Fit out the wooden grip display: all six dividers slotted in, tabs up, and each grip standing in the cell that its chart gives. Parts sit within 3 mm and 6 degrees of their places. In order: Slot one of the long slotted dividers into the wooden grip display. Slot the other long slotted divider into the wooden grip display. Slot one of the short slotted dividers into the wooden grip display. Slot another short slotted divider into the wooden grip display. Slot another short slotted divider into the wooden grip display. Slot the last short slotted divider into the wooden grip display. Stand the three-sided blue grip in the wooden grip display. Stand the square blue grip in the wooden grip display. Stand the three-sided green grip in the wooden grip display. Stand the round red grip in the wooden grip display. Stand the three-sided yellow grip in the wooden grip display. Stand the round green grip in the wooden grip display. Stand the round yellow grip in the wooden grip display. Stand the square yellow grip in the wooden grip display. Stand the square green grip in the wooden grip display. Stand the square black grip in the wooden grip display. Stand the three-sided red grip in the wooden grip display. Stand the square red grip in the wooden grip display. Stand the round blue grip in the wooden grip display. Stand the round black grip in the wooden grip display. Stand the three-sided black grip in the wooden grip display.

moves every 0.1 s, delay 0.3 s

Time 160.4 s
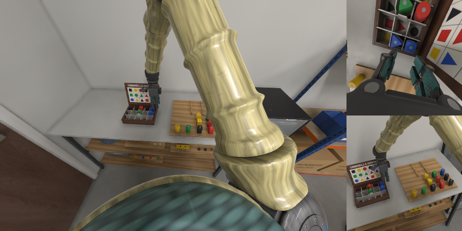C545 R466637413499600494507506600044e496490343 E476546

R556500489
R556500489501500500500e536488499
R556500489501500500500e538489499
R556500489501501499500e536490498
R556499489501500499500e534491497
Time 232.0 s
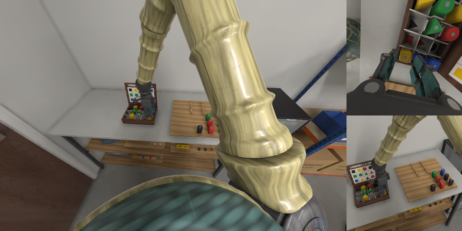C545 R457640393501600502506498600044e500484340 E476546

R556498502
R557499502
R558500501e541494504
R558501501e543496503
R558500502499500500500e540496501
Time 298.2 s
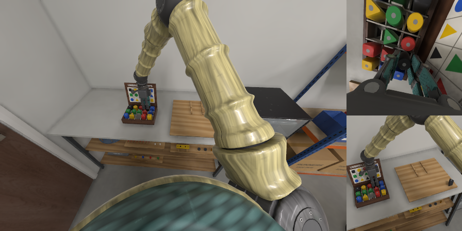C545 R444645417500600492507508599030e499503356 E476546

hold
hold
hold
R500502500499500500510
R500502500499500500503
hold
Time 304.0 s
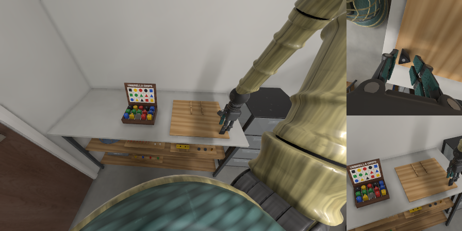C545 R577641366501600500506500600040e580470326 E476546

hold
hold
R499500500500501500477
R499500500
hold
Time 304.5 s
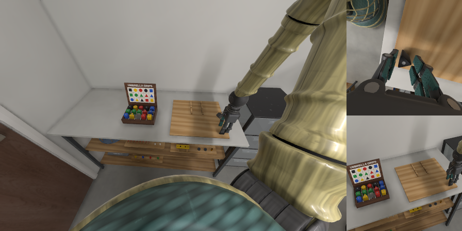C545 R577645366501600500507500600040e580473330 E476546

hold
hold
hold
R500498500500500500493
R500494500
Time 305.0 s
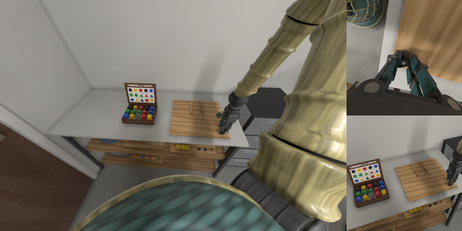C545 R576645366501600500508500600024e579473331 E476546

R499487500e508492485
R497479500500500500504e508488478
R490471501e501483473
R480467504e492481472
R466470507e482484481
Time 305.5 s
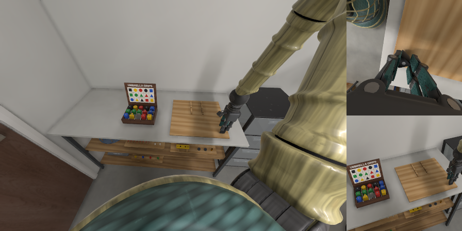C545 R576641366500600500508500600024e581471327 E476546

R456478509
R449487511
R446493511
R445497511
R445499511e471503512
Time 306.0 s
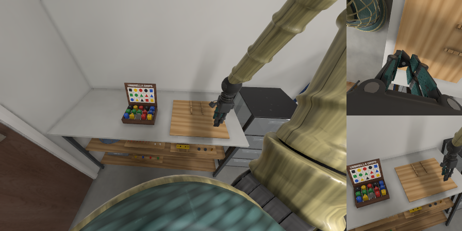C545 R561627369501600500508500600024e574463317 E476546

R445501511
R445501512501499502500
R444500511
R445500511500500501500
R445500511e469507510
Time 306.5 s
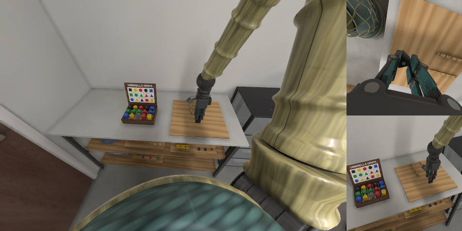C545 R532626375501600500507500600024e554462322 E476546

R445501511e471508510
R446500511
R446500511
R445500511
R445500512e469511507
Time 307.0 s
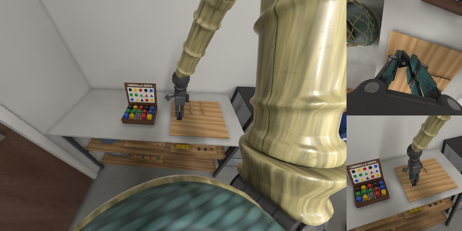C545 R503626381501600500507500600024e535465327 E476546

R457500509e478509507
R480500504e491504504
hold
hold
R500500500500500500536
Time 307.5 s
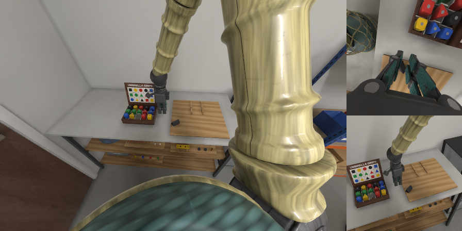C545 R477627386501600500507500600018e518470330 E476546

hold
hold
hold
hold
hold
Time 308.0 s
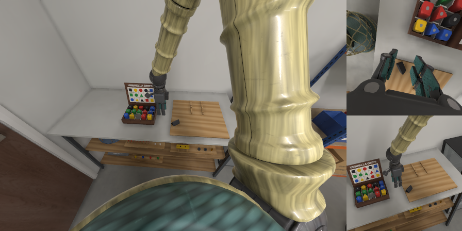C545 R477627386501600500507500600052e517470330 E476546

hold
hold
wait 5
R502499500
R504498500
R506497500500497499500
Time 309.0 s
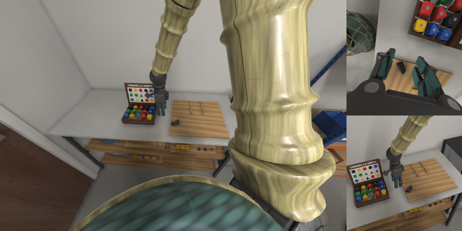C545 R477627386501600500507500600054e517470330 E476546

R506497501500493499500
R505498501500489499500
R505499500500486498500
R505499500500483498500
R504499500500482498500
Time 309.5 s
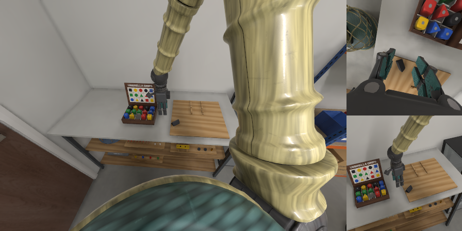C545 R480626387502600500500500600054e519470330 E476546

R504499500501481498500e510500504
R505499501501481498500
R505499501501481498500
R504500501501481498500
R504500500501481498500
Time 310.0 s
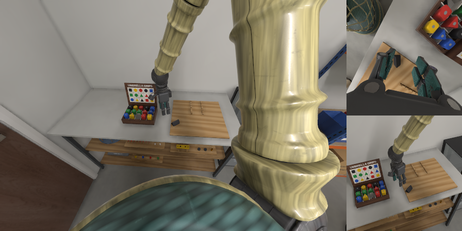C545 R482625386505600502468500595054e523470332 E476546

R505500500501481498500
R505500500501481498500e511500502
R504500500502481498500e511501502
R504500501502481499500e510500501
R505500501502481499500e509500501
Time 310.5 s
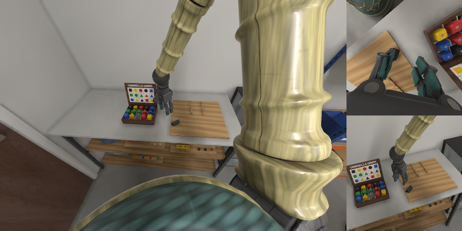C545 R485625387507600506437500577054e527470333 E476546

R505501500502481498500
R504501500502481498500
R504501501501481499500
R504501501501481499500
R505502501502481500500e513501503
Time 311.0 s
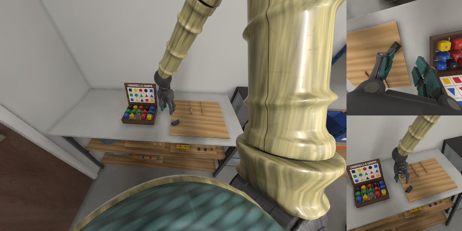C545 R487626387507599512413500550054e532470333 E476546

R504502500503481500500e513501502
R503501499502481499500
R503501500502481499500
R504502501502481500500
R504503500502481500500
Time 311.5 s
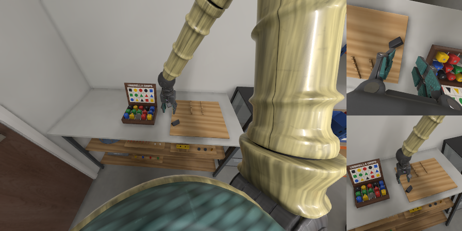C545 R490626388503599517401500516054e539470335 E476546

R504503500502481500500
R504502501502481500500e520505506
R504502501502481501500e524506507
R504503500502481501500e524507506
R503503500502481501500e524508506
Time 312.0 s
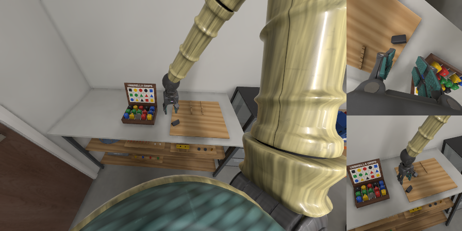C545 R492628388496598520402500480054e546471336 E476546

R503503500502481501500
R503503500502481501500e530511508
R503503500502481501500
R503503500502481501500
R503503500501481501500
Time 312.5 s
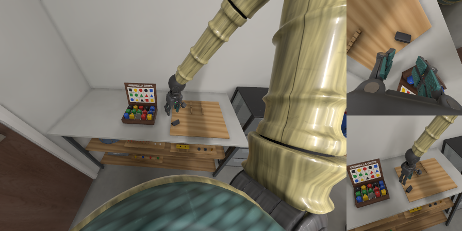C545 R493629388487597521415500447054e560475340 E476546

R503503500501481502500e542523511
R504503500501481502500
R503504500501481502500e541527509
R502504499501481502500e540530508
R502503500501481502500e539532508
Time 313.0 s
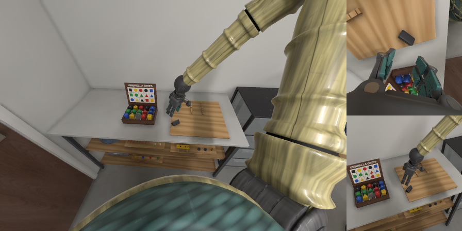C545 R495631388477596517440500420054e578484345 E476546

R503503500501481502500
R503504500500481502500
R502504499500481502500
R502503499500481502500e530534504
R503504499500481502500
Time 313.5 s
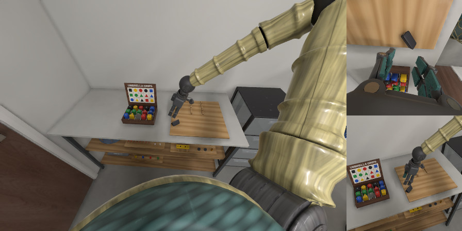C545 R496633388469595509471500404054e599500349 E476546

R503504499500481502500
R502503500500481502500
R502503500500481502500
R503504499500481502500
R503504499499481502500
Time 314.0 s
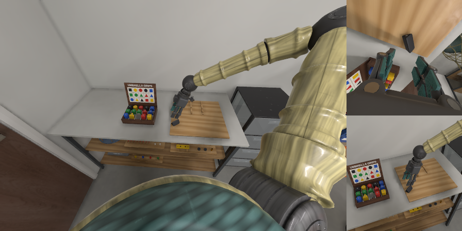C545 R498634388465594497507500400054e613517351 E476546

R502504499499481502500e508523506
R502504499499482502500
R502503499499485502500
R503504500499489502500
R503505500500492501500
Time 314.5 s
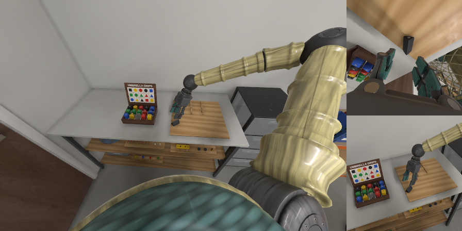C545 R500637388465592484541500409054e619529354 E476546

R503505499500496500500
R502503500
hold
hold
R500500499
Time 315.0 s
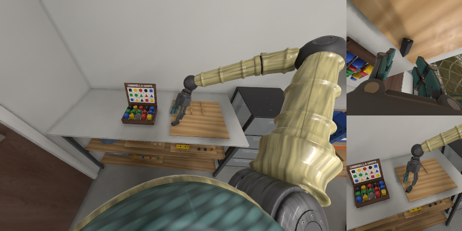C545 R501639388466591477555500416054e620535356 E476546

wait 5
R499501500500500500492
R499503500
R498507500
R498511499
R498515499
R498517500
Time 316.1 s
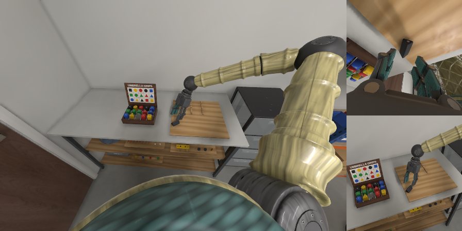C545 R501640388466591477555500416047e620535356 E476546

R498518500
R499518500
R500515499
R500512499
R499508499
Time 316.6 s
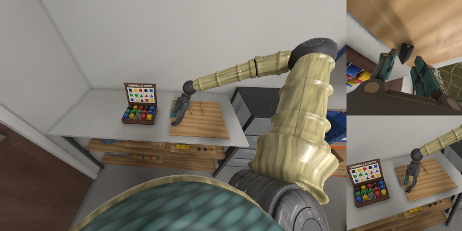C545 R500648388466591477555500416046e616537359 E476546

R499506500e500505502
R500504500
hold
hold
hold
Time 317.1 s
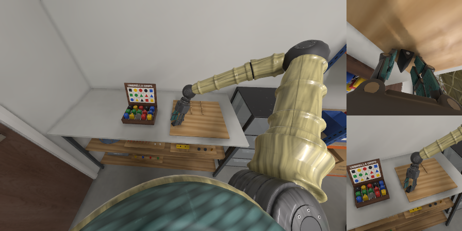C545 R500654388466591477555500416046e615539361 E476546

hold
R499502499500500500460
R499502499500500500460
R499502499500500500460
R499502500500500500467
hold
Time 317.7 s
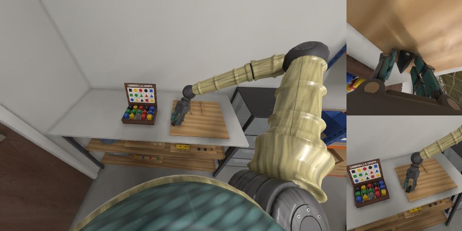C545 R500654388466591478555500416041e615540361 E476546

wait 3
Re495494501
R499502499e485480502
Re477470503
Re473467503
Re471468503
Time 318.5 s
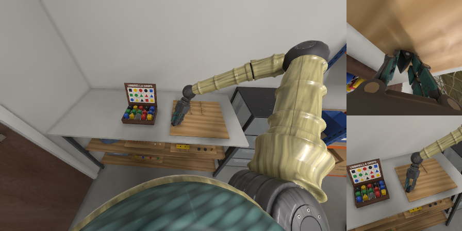C545 R500654388466591478555500416032e614538361 E476546

Re471470502
R499501500e469473502
Re469474501
Re469475501
Re469477500
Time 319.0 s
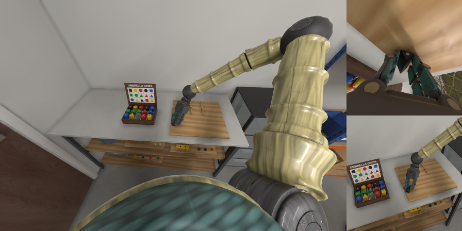C545 R500654388466591478555500416032e601522362 E476546

Re470479500
Re470481500
Re470482500
Re471484499
Re471485498
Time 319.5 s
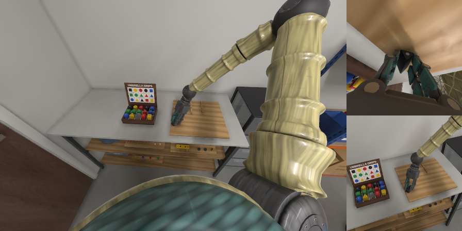C545 R500654388466591478554500416032e586509362 E476546

Re471486498
Re471487498
Re471488498
R499500500e471489498
R499500500500499500500e471490498
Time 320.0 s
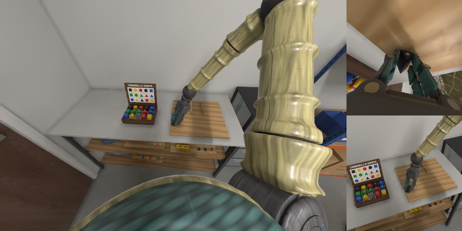C545 R500654388466591478554500416032e572501361 E476546

Re470491497
Re470492497
Re469492497
Re468493496
Re467494495
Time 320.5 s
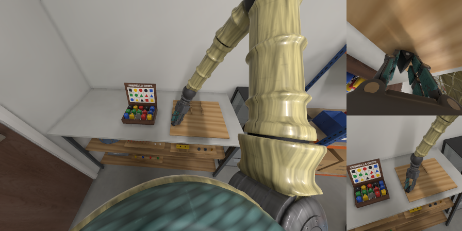C545 R500655388466591477555500416032e556495360 E476546

R500499500e475495496
R500496500e491496497
R500490501
R500482503
R500481503502498498500
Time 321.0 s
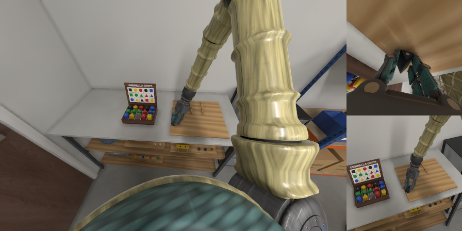C545 R501655388466591477555500416032e541492358 E476546

R500486502505494493500
R500492502507490490500
R500494503509488488500
R500494504510488488500
R500493504511488489500
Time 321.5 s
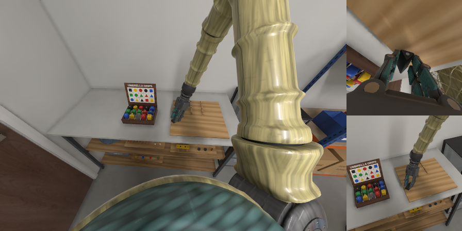C545 R501647390470593479558500418032e536486352 E476546

R500494504511488489500e455492477
R501495504511487490500e455495477
R501495505512487490500e459496477
R501495506513488491500e464497478
R501496506513488491500e466499479
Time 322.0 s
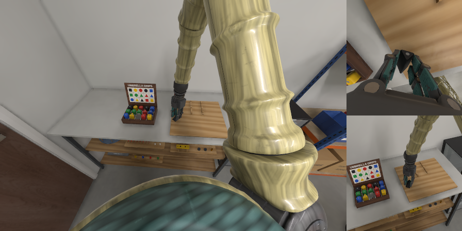C545 R501644392494600493575500433032e513480341 E476546

R500496507514488492500e469500480
R500497507514488493500
R501497507514488493500
R501499507514488494500
R500499507515487495500
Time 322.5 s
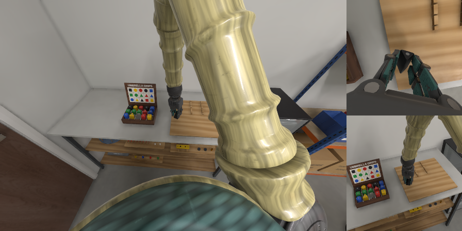C545 R502642395509598517588500453032e494479330 E476546

R500500507515487495500
R500500507515488496500
R500501507515488497500e488510503
R500503506515488498500e492512508
R501504506516488498500e491515511
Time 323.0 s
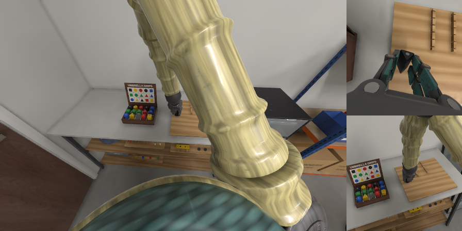C545 R502642399512589545597500475032e482482324 E476546

R500503505516488499500e491519514
R499504505516488500500e491521517
R500504505516487500500e492525521
R501505504516487501500
R500505503515488502500
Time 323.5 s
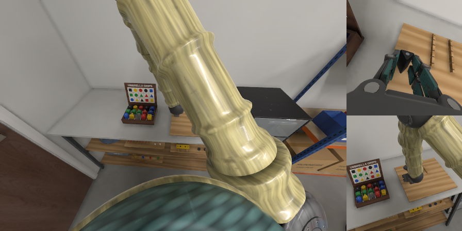C545 R502643402502572569600500497032e476489328 E476546

R499506502514489502500
R500505502513490503500
R500507502510492503500e502529524
R501511502507495502500e502525520
R500512502e500520513
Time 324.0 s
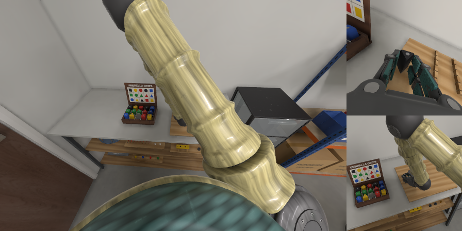C545 R502645405483551585598500520032e473504340 E476546

R499510501501499500500e499514508
R500507500e500508505
R500505500e500505503
R500502500e500502501
Re501500501
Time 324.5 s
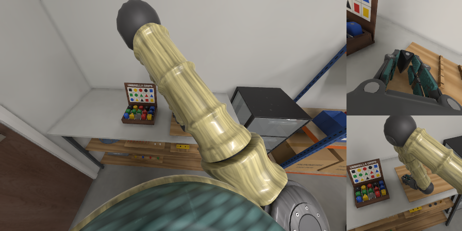C545 R502650405474541588596500528032e473515349 E476546

hold
hold
hold
R500501500
R500502500
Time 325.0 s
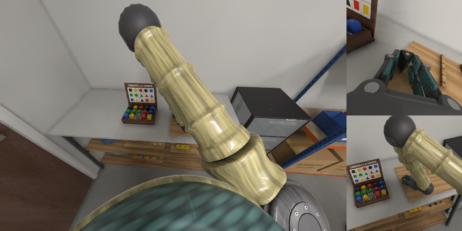C545 R502652406474541588596500528032e473516350 E476546

hold
hold
hold
R500501499
R500503499
hold
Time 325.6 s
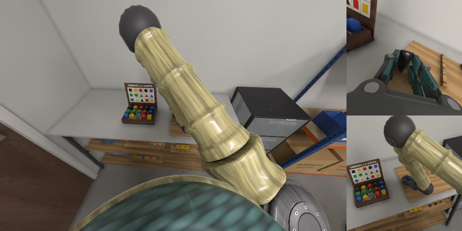C545 R502652406474541588596500528032e473517350 E476546

hold
hold
R500502500499500500514
hold
hold
hold
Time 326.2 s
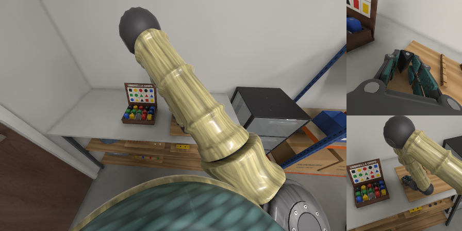C545 R502653406474540588596500528032e473518350 E476546

hold
hold
hold
R500497499
R500494498
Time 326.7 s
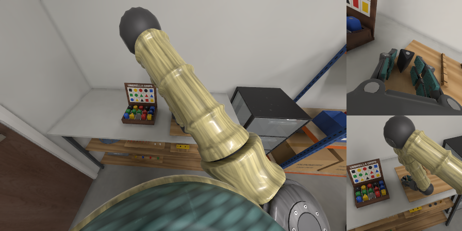C545 R502653406474541588596500528046e473518350 E476546

R500488497
R501482496
R501477495497502499500e504471482
R502478495493503498500e507462477
R501482496488505497500e508459472
R501488496485506496497e510459470
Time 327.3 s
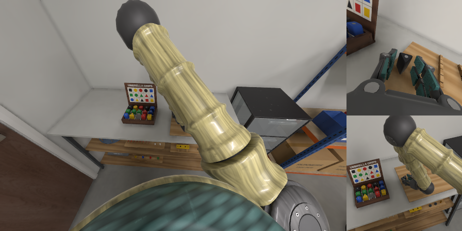C545 R502649404474541588596500528046e473513347 E476546

R501489496483507496500e514459471
R501489497482507497500e518461473
R501489498482507497500e524463478
R500490499482507498500e529467483
R500490501482507498500e534471489
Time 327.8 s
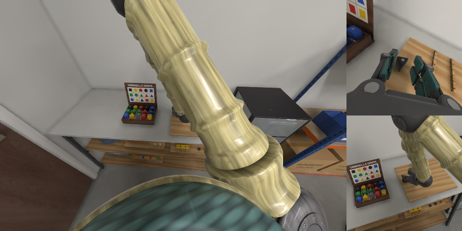C545 R503640402485560578598500519043e478493333 E476546

R499492504482507498500e537476495
R498496506481507499500e538483504
R498500508481507500500
R498503508482507500500
R498505508482507500500
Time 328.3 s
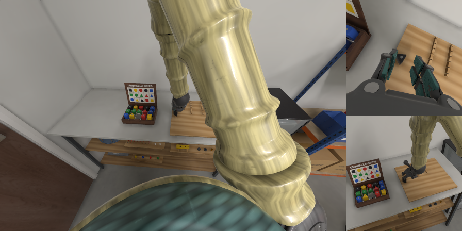C545 R503635402497583556600500506043e493477326 E476546

R498507507482507501500
R498507507482506502500
R498506507484506502500
R498505506486505502500
R498504503489504502500
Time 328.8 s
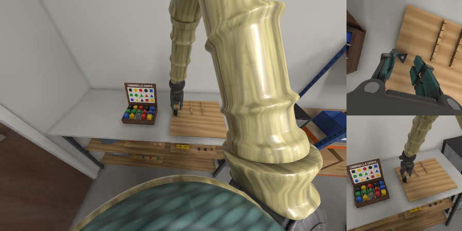C545 R502637407502597526600500493043e511476335 E476546

R498503503492503501500
R499503502495502501500
R499502502498503500500
R499500501500510500500
R499499500500520500500
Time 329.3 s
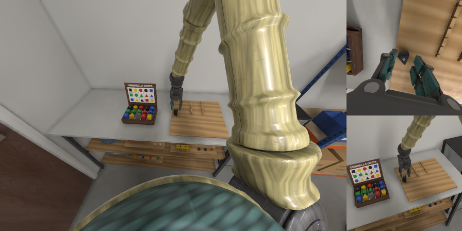C545 R501639409500600502599500484043e523481346 E476546

R499499499500530500500e478500494
R500500500500537500500
R500500500500543500500e468502491
R500500500500546500500
R499500499500547500500
